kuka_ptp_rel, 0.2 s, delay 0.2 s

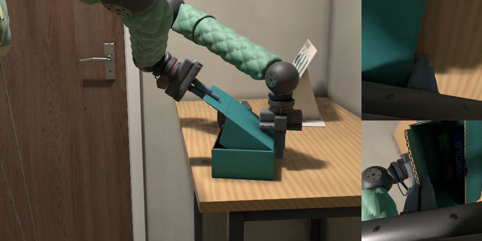R joints 80 12 -114 109 17 -90 25, 716 132 189, 84 -3 -55, -55 2 -84, 2. L joints 68 28 -92 71 75 -72 -47, 892 154 34, 0 0 -100, 100 -4 0, 0. Torso joints 870. Base. Camera 829 -1205 471, -15 96 -25, 99 15 -2

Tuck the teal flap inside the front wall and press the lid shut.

R: PTP_REL {A1 -1.77, A2 -3.14, A3 -5.68, A4 -3.86, A5 -12.83, A6 -7.75, A7 3.48}
R: GRIP(0.0)
L: PTP_REL {A1 -0.04, A2 -0.04, A3 -0.02, A4 -0.06, A5 -0.03, A6 0.05, A7 0.00}
SET_torso({t1 0.9})
